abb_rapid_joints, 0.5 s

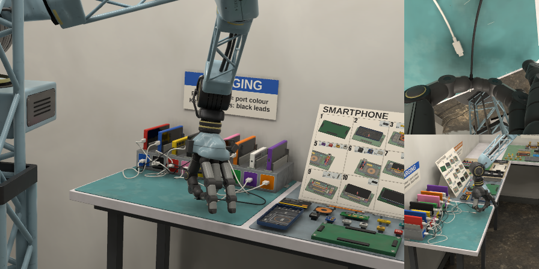R joints 78 68 49 107 110 -53 -30, 487 -397 35, -14 6 -99, -76 -65 7, 1, tips 0 -14 158, 30 96 176, 0 10 160, -30 96 176. Torso joints 645. Camera -938 -542 495, 97 10 -20, 12 -99 5
MoveAbsJ [78.4,68.3,48.8,107.2,110.4,-53.0,-29.5], vmax, fine, tool0;
g_MoveTo 0.7;
Set_thumb [0.0,-13.8,158.0];
Set_index [30.3,95.8,175.9];
Set_middle [0.0,10.2,160.4];
Set_ring [-30.3,96.0,175.9];
Set_torso [645.1];

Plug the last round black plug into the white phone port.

MoveAbsJ [80.1,62.7,50.6,113.7,99.6,-47.2,-33.8], vmax, fine, tool0;
g_MoveTo 0.0;
Set_thumb [0.0,-2.7,151.0];
Set_index [30.3,97.3,174.9];
Set_middle [0.0,-8.3,149.0];
Set_ring [-30.3,97.1,174.8];
